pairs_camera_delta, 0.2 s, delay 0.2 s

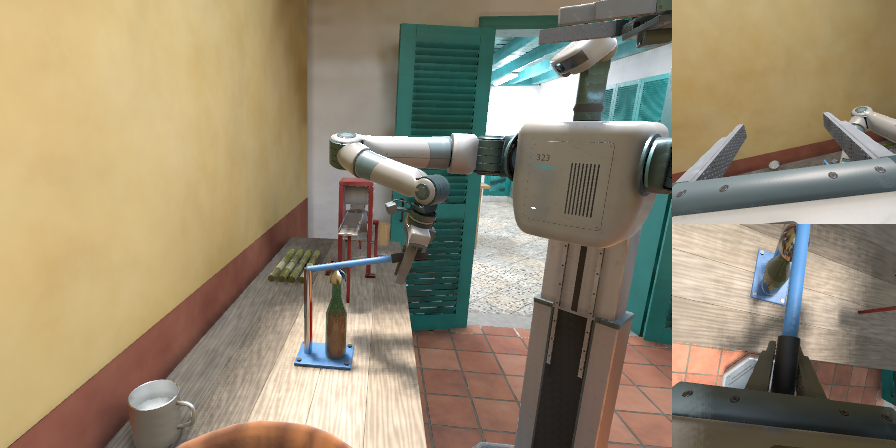R 175 141 1086, -22 87 45, 8 -44 89, 27. L 363 -325 656, -96 0 27, 26 -22 94, 128. Camera 640, 2 -97 -23

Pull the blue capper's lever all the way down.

R: position x=-1 y=+13 z=-5 rotation rx=+1.0 ry=+1.0 rz=-0.2 grip=-4 | L: position x=-1 y=+1 z=-2 rotation rx=+0.1 ry=+0.0 rz=+0.0
